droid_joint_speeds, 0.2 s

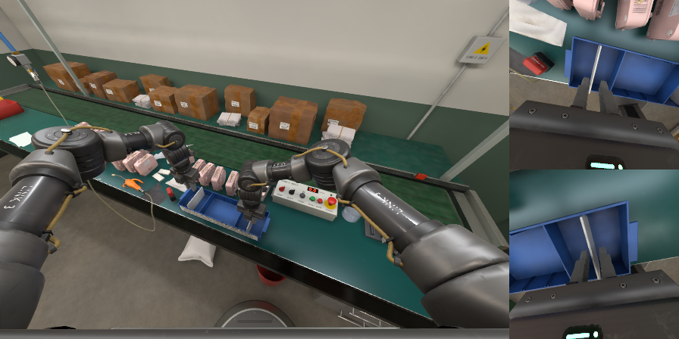R joints 80 -7 -117 72 -62 -2 13, 492 11 56, 0 0 -100, -38 -93 0, 20. L joints 86 27 -109 68 -69 4 110, 611 288 134, 1 0 -100, -38 -92 0, 20. Torso joints 798. Base. Head 0 46. Camera 131 0 745, 70 0 -72, 0 -100 0

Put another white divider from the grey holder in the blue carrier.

[0.13, 0.04, 0.11, 0.19, -0.12, 0.01, 0.12, 0.82, 0.00, 0.00, 0.00, 0.01, 0.00, 0.00, 0.00, 0.82, 0.000, 0.000, 0.000, 0.00, 0.00, 0.00]
